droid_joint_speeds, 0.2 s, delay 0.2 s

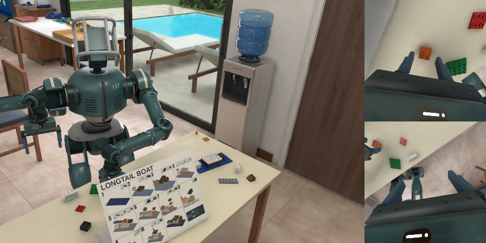R joints 106 74 -82 126 107 -106 54, 332 -300 268, 0 1 -100, 0 -100 0, 110. L joints 70 1 -81 73 68 -92 18, 459 -63 48, 0 1 -100, -80 -60 -1, 54. Torso joints 323. Base. Camera 1513 -333 967, -78 43 -46, 46 89 6

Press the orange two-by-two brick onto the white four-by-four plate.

[0.00, 0.00, 0.00, 0.00, 0.00, 0.00, 0.00, 0.00, -0.09, -0.01, -0.05, -0.07, -0.07, 0.10, -0.05, 0.51, 0.000, 0.000, 0.000, 0.00]
